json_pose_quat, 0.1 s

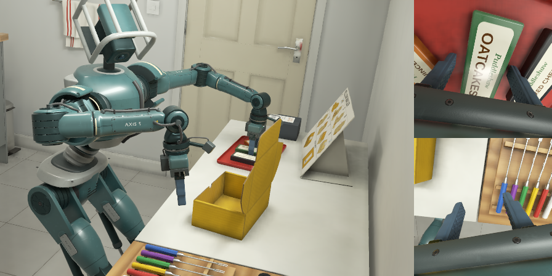R 455 -335 963, 17 -1 -99, 46 -89 8, 60. L 442 446 820, 0 0 -100, 0 -100 0, 80. Base. Camera 930 -1521 1609, -31 88 -35, 93 36 9
{"right": {"position": [0.455, -0.335, 0.963], "rotation": [0.023, 0.968, 0.238, 0.080], "gripper": 0.060}, "left": {"position": [0.442, 0.446, 0.820], "rotation": [0.002, 1.000, 0.002, -0.001], "gripper": 0.080}, "base": [0.000, 0.000, 0.000]}

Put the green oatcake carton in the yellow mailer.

{"left": {"position": [0.441, 0.446, 0.820], "gripper": 0.077}}
